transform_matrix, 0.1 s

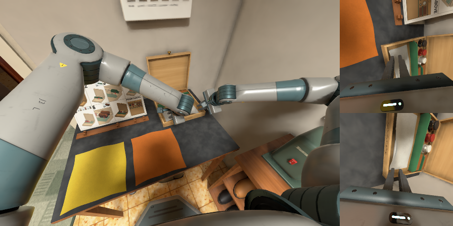R 623 -317 89, 58 8 -81, 80 11 58, 15. L 594 -114 88, 58 8 -81, 80 12 58, 15. Head -11 46. Camera 134 -19 593, 68 -14 -72, -20 -98 0
right matrix: -0.139 0.804 0.578 0.623 0.990 0.113 0.081 -0.317 0.000 0.584 -0.812 0.089; gripper: 0.015
left matrix: -0.146 0.803 0.578 0.594 0.989 0.119 0.084 -0.114 -0.001 0.584 -0.812 0.088; gripper: 0.015
head: -0.201 0.800

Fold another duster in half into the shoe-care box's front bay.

right matrix: -0.139 0.807 0.574 0.621 0.990 0.112 0.082 -0.316 0.002 0.580 -0.815 0.089
left matrix: -0.146 0.807 0.573 0.592 0.989 0.121 0.082 -0.113 -0.003 0.579 -0.816 0.089
head: -0.202 0.799
